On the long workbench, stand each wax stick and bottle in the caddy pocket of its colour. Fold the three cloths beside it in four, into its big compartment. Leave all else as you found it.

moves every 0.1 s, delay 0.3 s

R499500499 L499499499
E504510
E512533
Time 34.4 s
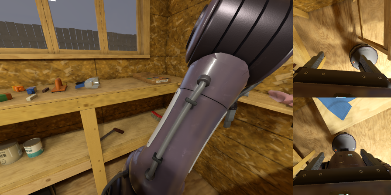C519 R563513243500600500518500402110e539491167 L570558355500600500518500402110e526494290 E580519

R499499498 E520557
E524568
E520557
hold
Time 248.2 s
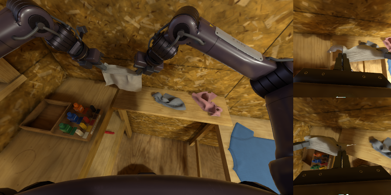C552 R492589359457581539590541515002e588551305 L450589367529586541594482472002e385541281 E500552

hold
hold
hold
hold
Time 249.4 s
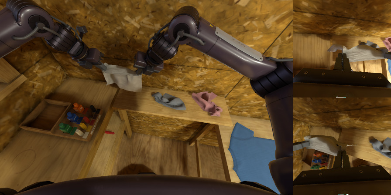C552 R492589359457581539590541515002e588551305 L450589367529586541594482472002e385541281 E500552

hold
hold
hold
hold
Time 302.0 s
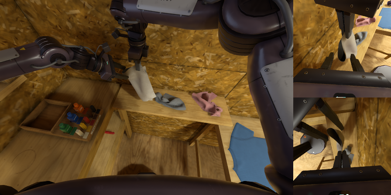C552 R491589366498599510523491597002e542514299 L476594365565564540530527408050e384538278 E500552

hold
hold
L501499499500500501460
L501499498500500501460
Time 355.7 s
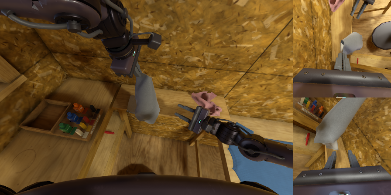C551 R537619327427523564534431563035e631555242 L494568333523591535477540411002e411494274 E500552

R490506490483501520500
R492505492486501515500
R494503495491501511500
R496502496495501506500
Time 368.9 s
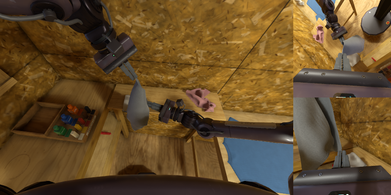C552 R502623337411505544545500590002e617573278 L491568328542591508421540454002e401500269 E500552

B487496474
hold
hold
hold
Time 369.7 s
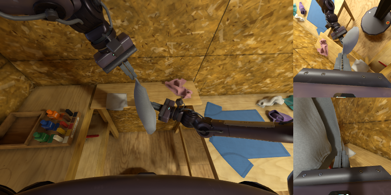C552 R502623339411505544545500590002e617573276 L490569329541591508421540453002e402501271 E500552

hold
hold
L498501501
L499499499
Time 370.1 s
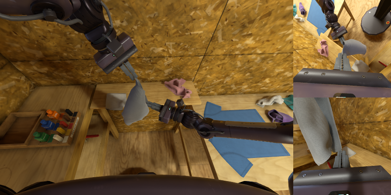C551 R502622338411505544544500590002e616573277 L490568329541591509421540454002e401501273 E500552

R500499497
hold
hold
hold
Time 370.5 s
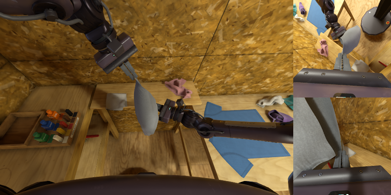C552 R502623338411505544544500590002e617573276 L490568328541591508421540454002e401500272 E500552

hold
hold
hold
hold
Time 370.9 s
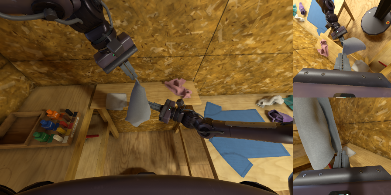C551 R502623338411505544544500590002e617573276 L490568329541591508421540454002e401500272 E500552

hold
hold
hold
hold
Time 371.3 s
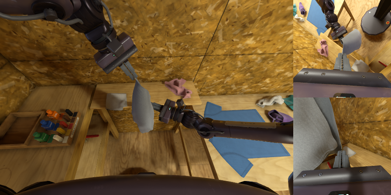C551 R502623338411505544544500590002e617573276 L490568328541591508421540454002e401500272 E500552

hold
hold
hold
hold
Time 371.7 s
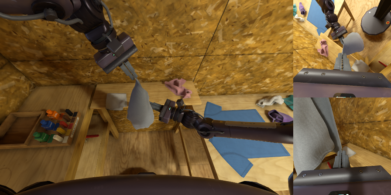C551 R502623338411505544544500590002e617573276 L490568329541591508421540454002e401500272 E500552

hold
hold
hold
hold
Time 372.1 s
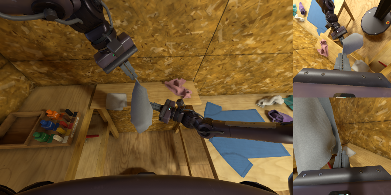C551 R502623338411505544544500590002e617573276 L490568329541591508421540454002e401500272 E500552

hold
hold
hold
hold
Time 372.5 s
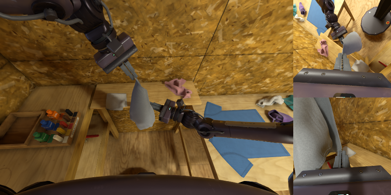C551 R502623338411505544544500590002e617573276 L490568329541591508421540454002e401500272 E500552

hold
R501498499500500499500 L499501499502501500500
R502498499500500497500 L499502500503503500500
R504496500501500495500 L499503501506506500500
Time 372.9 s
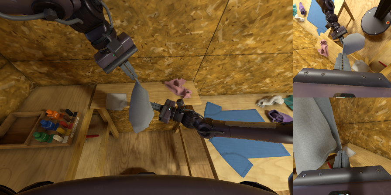C551 R502623338411505544544500590002e617573276 L490568329541591508421540454002e401500272 E500552

R506495501501500493500 L499504502509508500500
R508494501501499491500 L499505502512510501500
R509493500501499490500 L499507503513512501500
R510493501501500490500 L499507504513513500500e492511504
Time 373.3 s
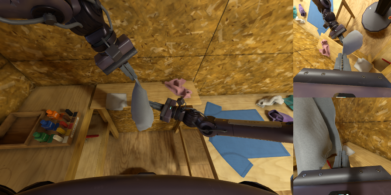C551 R504622339411510544544497590002e618570275 L490570329541590512418543462002e401501272 E500552

R510493501501499490500 L498507504513513500500e490512504
R510493502501499489500 L498507504514512501500
R509492502501500489500 L499507503514512501500
R510492501501500489500 L499507503513512500500
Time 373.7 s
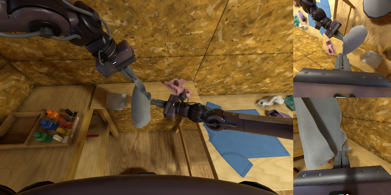C551 R508619340413523544542489590002e621564273 L490573332544587521413547487002e397503272 E500552

R511493500501499489500 L499507503513513500500
R510493501501499490500 L499507503514513500500e490515502
R510493502501499490500 L499506504514512500500e489517502
R510493502501499489500 L499506504513512501500e491514502
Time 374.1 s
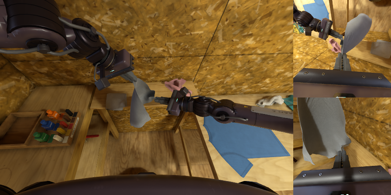C551 R513616341418536543539481590002e624558269 L490576334548582530412546513002e394507271 E500552

R510492501501499489500 L499507503513512501500e492512500
R510492501501500490500 L500507502513513500500e491514500
R510493501501500490500 L500506502513513500500e489520502
R510493501501499489500 L499506503514513501500e490520501
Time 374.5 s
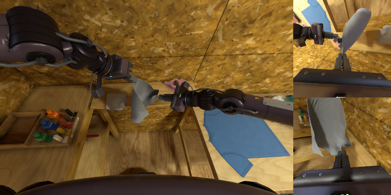C551 R518613342424549543534474590002e626553266 L490579336554576537417540539002e389513271 E500552

R509493501501499489500 L499506503514512501500e491517499
R509493501502499489500 L500506502513512500500e491520500
R509493501502499490500 L500506502513513500500e491520500
R509494501501499490500 L499507502514513500500
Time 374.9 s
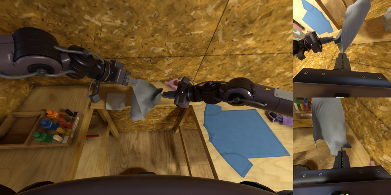C551 R523610343432560543529468590002e626549266 L489582338561568541426528562002e385520270 E500552

R509494501501499489500 L500506502514513500500e495516499
R510493501501500489500 L500506502514512501500e495518500
R510493501501500489500 L499506502513512501500
R510494501501499489500 L499506501513513501500
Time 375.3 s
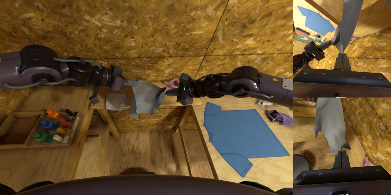C551 R527608344442569543521462590002e626546267 L490586339568560542440514579002e380529269 E500552

R510494501501499490500 L500506501514513500500
R509493500501499490500e493487509 L501506501514513500500e498514502
R509493501501500489500 L500507502513512501500
R510493501501500489500 L499507501513512501500
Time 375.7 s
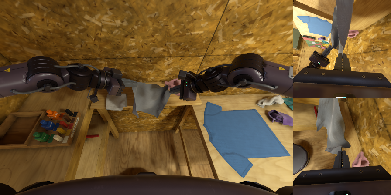C551 R532605345454577544514458589002e624542269 L490589341575552539456495590002e378535268 E500552

R510493501501499490500 L500507501514513500500
R510493500501499490500 L500506501514513500500
R510494500501499489500 L500506501513512501500
R509494501501499490500 L500506500512511501500e503508507
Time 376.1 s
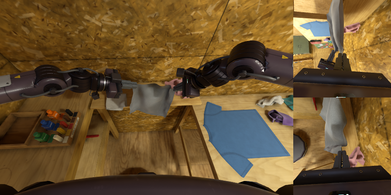C551 R536602345466583545506455589002e622537273 L490592342582545534474476594002e378540268 E500552

R507494501501500492500 L500505500510509500500e502508506
R505495500501500495500 L499503500507506500500e502504505
R503497499501500497500 L500501499504504501500
R502499498500500498500 L500500498502502501500
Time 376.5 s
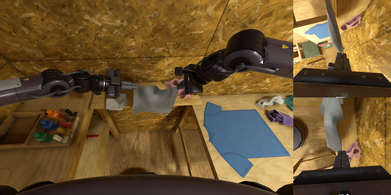C551 R540600346478587545498453588002e618532276 L490595343587540527491458590002e378542270 E500552

hold
hold
hold
hold
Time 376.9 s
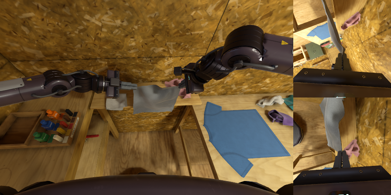C551 R541599346482587546496453588002e617531277 L489596343588539525496453588002e378543271 E500552

hold
R501500498 L502500499
L503500499
hold
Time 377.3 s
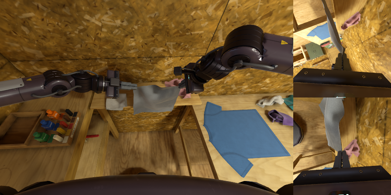C551 R541599346482587546496453588002e617531277 L489596343588539525496453588002e378543271 E500552

R501499499
L500499498
hold
hold
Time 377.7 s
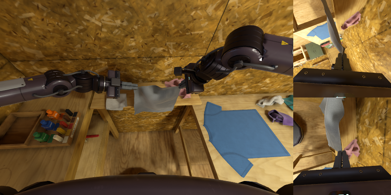C551 R542599346482587546496453588002e617531277 L490596343588539525496453588002e379543272 E500552

hold
hold
hold
hold
hold
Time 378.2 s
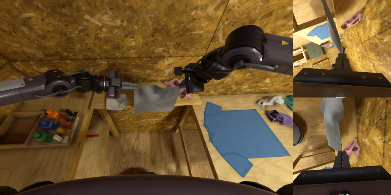C551 R542599346482587546496453588002e617531277 L490596343588539525496453588002e379543272 E500552

hold
hold
hold
hold
R500501499501500500500 L500501499501500500500
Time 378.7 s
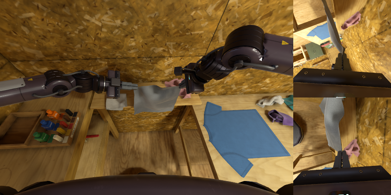C551 R542599346482587546496453588002e617531277 L490596343588539525496453588002e379543272 E500552

R501504500502500500500 L501504501502500500500
R502509502504500500500 L501509502504500500500
R503514505505500501500 L502514504505500500500
R504518507507500501500 L502518506507500500500
R504519508508500500500e504510498 L502520508508500501500
R504519510508500500500e503509499 L502519509508500501500
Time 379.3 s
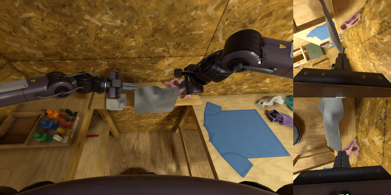C551 R542601347482586548496450587002e618532277 L490598344588539526496451587002e379544273 E500552

R502516512507499501500 L501517511507500500500
R501513514506500500500 L500514514506500500500
R501510516506500500500 L499510515505499501500
R499508517505500500500 L499508517504499501500
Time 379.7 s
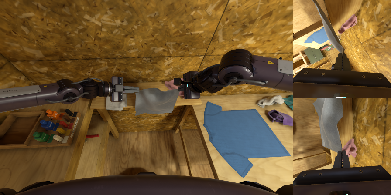C551 R544611352482579558496440580002e620538275 L491608348588536530497440580002e382548278 E500552

R499507517504500500500 L499508517504499501500
R498508517503500501500 L498508517503499501500
R498509517503500501500 L498509517503499501500
R498510516503500500500 L499510516503499501500
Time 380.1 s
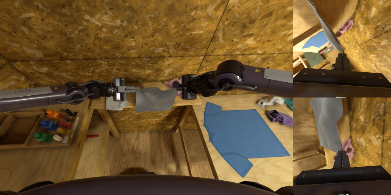C551 R544615359482575564497435576002e619540277 L491613355588534533496435576002e385550282 E500552

R499511515e491504512 L498512515502499501500
R499512514502500500500e491502511 L498512515502499501500
R499511515503500500500 L499512515502499501500
R499510516 L499510515502499501500
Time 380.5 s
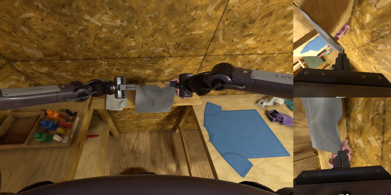C552 R543619367481572567497432573002e617543281 L490617363587534536497432573002e389552286 E500552

R499509516501500500500 L498509516502499502500
R498507517 L498508517
R498506518501500500500 L498507517500498501500
R498506518 L498506518500498501500
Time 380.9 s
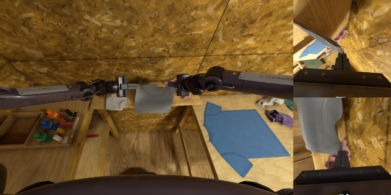C552 R542626376481570569497430571002e612545287 L490623371586535538497430571002e394556292 E500552

R498506517 L498506518
R499505518 L499506518500499501500
R499505517e486504511 L499505517501498502500
R499504515e486503512 L499504514
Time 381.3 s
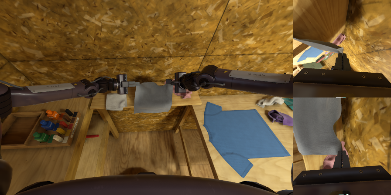C552 R542629383481570569497429571002e609547290 L489626379584536540497430571002e398559294 E500552

R499503511e488503510 L498503512500499501500
R499502507e491503505 L499501508
R499500503e495502505 L499500503e508502505
R500499501 L500499500
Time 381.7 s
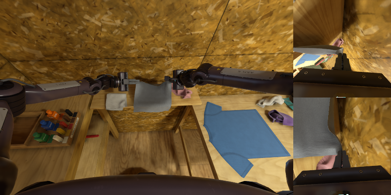C552 R541631391481570569497429571002e603548295 L488629387583537541497429571002e403561297 E500552

hold
L500500498
hold
hold
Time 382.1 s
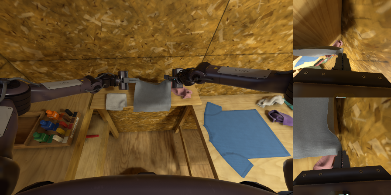C552 R541632394481570569497429571002e602549296 L488630390583538541497429571002e405561299 E500552

hold
hold
hold
hold
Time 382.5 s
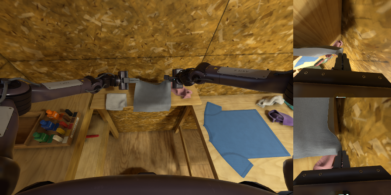C552 R541632394481570569497429571002e602549296 L488630390583538541497429571002e405562299 E500552

hold
hold
hold
hold
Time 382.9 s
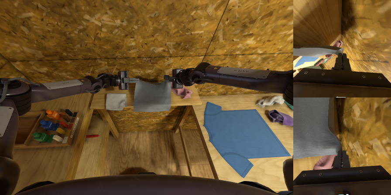C552 R541632394481570569497429571002e602549296 L488630390583538541497429571002e405562299 E500552

hold
hold
hold
hold
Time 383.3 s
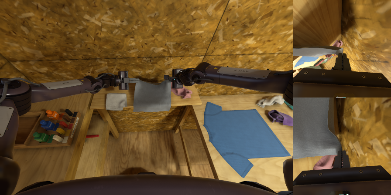C552 R541632394481570569497429571002e602549296 L488630390583538541497429571002e405562299 E500552

R500498499 L500498499
R500497501 L500497500
R500495503 L499495502
R500494504 L499494503
R501493506 L499493504500499501500
R501493508 L499494505
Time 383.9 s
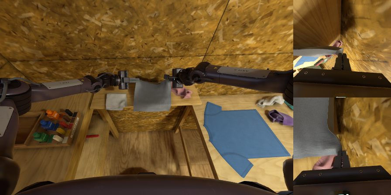C552 R541632394481570569497429571002e602549296 L488629390583538541497429571002e405561299 E500552

R500497507 L499498504500499501500
R500503505 L499503504
R499507503 L499507502501499501500
R500509501 L500509500
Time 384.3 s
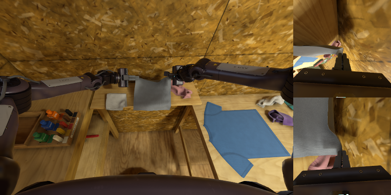C552 R541629398481570569497429571002e600548297 L488627393582539542497430571002e406560300 E500552

R500508496 L500508496500499501500
R501507492 L500507492500499501500
R502506488 L500506488500499501500
R501505486 L501505487
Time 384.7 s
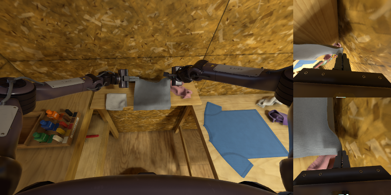C552 R541633399481570569497429571002e598550298 L487631394581540543497429571002e407562300 E500552

R501503486501500500500 L501503486
R501502485e505499498 L501502485501500501500
R501501484e505499497 L501501485
R501500484501500500500e504499496 L501500485501500500500
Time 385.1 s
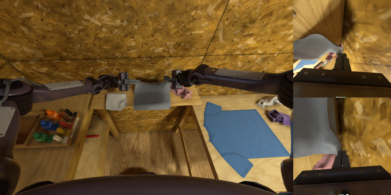C552 R541636395481570569497429571002e601551297 L488634390580541544497429571002e406562299 E500552

R502500486 L500499487
R501499488 L501499489
R501499492501500500500 L501499492
R500500495 L500500495
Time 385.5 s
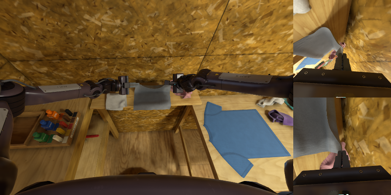C552 R542636388481569570497428570002e604550294 L488634384579541545497429570002e402561297 E500552

L500500498501500500500
hold
L500499498
hold
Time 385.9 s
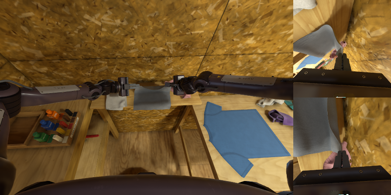C552 R542636386481568570497428569002e606550293 L488634381580541545497428570002e400560296 E500552

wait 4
R500498499
hold
R500499498
hold
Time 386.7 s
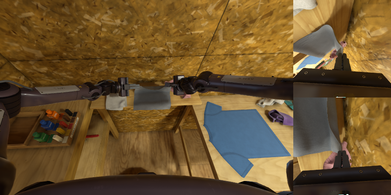C552 R542636386481568570497428569002e606550293 L488634381580540545497428569002e400560296 E500552

L500499498
R500500497 L500500497
R500501494 L499501495
R499502491 L498502492
R499503488 L498503489501500501500
